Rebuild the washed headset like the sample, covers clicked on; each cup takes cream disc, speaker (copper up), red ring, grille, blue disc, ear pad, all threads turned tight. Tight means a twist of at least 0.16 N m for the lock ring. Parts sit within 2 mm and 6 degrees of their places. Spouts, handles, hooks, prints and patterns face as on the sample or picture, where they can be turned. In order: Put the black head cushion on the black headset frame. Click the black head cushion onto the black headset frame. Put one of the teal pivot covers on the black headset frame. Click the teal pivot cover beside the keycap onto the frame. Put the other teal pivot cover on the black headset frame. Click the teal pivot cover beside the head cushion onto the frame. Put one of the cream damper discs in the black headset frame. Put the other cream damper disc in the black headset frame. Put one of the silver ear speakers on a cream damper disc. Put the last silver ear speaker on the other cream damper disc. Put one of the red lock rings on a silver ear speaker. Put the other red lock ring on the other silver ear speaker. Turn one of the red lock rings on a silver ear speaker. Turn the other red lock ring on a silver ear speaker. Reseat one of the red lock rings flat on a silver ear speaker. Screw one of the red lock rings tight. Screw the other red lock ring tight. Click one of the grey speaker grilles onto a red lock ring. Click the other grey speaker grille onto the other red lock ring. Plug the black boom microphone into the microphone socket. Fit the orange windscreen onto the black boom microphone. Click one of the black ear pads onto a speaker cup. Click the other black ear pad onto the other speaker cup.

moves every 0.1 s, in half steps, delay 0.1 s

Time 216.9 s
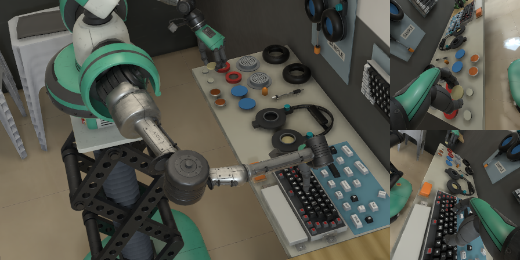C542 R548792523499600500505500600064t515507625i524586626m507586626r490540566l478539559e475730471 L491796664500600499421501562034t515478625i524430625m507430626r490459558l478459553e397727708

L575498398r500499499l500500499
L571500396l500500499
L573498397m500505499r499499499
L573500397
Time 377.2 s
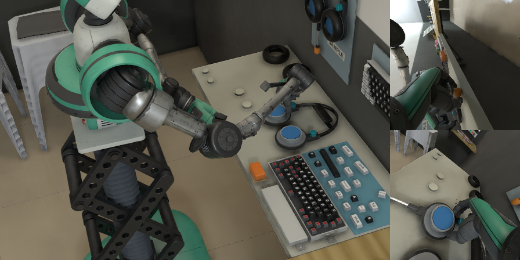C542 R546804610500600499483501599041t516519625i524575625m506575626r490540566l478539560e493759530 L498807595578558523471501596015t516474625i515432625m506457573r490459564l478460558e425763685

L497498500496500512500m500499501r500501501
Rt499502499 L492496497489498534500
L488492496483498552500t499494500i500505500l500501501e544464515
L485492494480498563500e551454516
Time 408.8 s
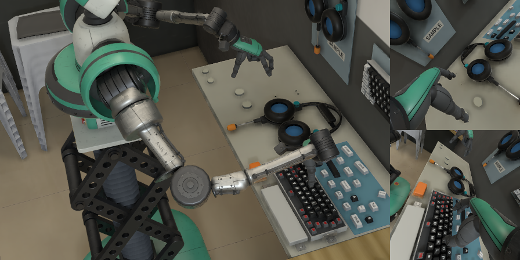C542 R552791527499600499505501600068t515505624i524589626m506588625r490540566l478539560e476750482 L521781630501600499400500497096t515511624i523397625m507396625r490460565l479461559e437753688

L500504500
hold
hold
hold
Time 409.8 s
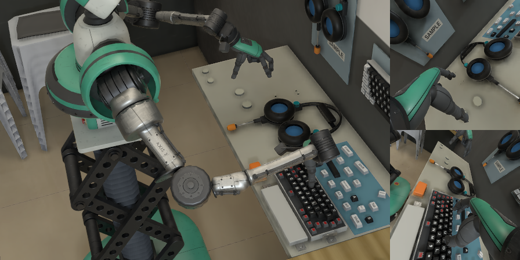C542 R552791527499600499505501600068t515505624i524589626m506588625r490540566l478539560e476750482 L521782630500600499400500497096t515511624i523397625m507396625r490460566l479461560e437754688

done
